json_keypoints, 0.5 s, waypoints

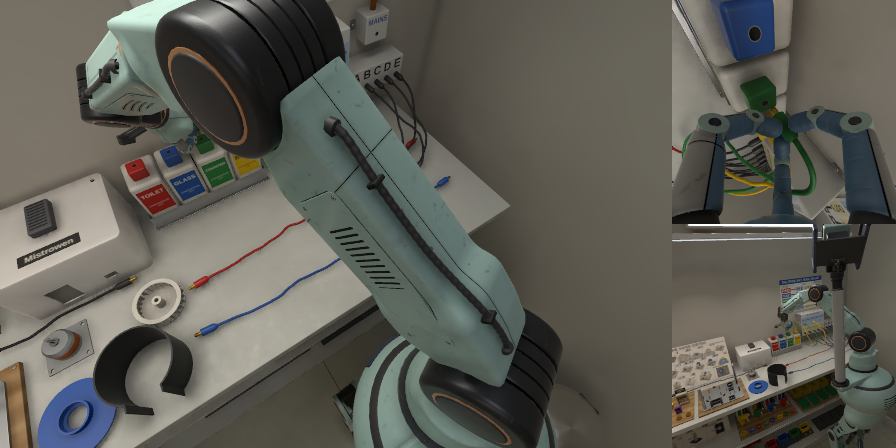R 665 139 210, 53 -38 -76, 63 -43 65, 11, tips 0 -11 129, 14 6 133, -14 5 133. Base. Head -32 58. Camera 28 173 695, 45 -28 -85, -53 -85 0
{"arm": {"points": [601.8, 185.2, 301.1, 655.1, 146.0, 199.8, 674.6, 132.9, 219.8], "thumb": [0.0, -10.7, 129.3], "index": [13.5, 5.8, 132.6], "middle": [-13.9, 5.3, 132.6]}, "base": [0.0, 0.0, 0.000], "head": [-0.557, 1.011]}

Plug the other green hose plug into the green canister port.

{"arm": {"points": [602.3, 190.1, 288.9, 655.7, 144.8, 190.9, 669.0, 136.6, 204.1], "thumb": [0.0, -10.7, 130.3], "index": [1.5, 2.5, 124.6], "middle": [0.0, 4.2, 123.6]}, "base": [0.2, 0.0, 0.000]}
